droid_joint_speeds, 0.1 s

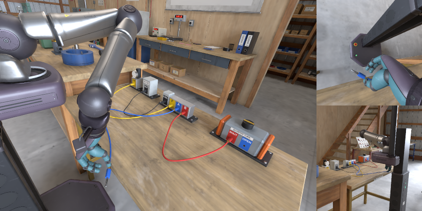R joints 9 80 -58 130 92 61 86, 168 -249 33, 39 -27 -88, -66 59 -47, 25, tips 15 27 124, 24 67 125, 6 67 125, -9 40 66, -21 39 59. Torso joints 771. Base. Camera 53 -588 460, 62 61 -49, 73 -68 9

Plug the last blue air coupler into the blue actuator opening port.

[0.05, 0.09, 0.12, -0.14, 0.08, -0.06, 0.06, 0.74, 0.000, 0.000, 0.000, 0.000, 0.000, 0.000, 0.000, 0.000, 0.000, 0.000, 0.000, 0.000, 0.000, 0.000, 0.000, 0.000, 0.000, 0.000, 0.00]
